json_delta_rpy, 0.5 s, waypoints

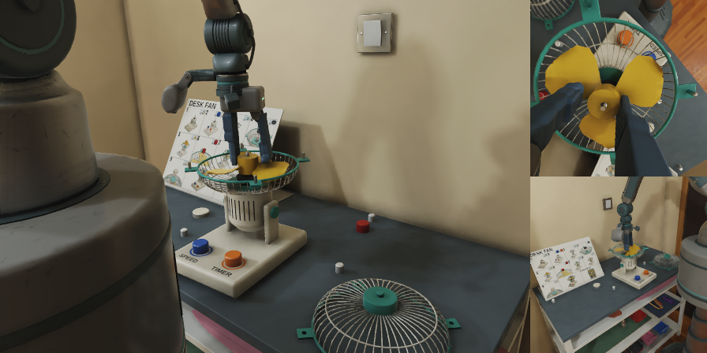R 446 252 216, 1 -1 -100, -63 77 -1, 52. Base. Camera 12 -460 464, 54 77 -33, 81 -59 -4

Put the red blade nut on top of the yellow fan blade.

{"arm": {"position": {"x": 30.9, "y": -9.8, "z": 47.2}, "rotation": {"roll": 0.0, "pitch": 0.2, "yaw": 10.8}}}
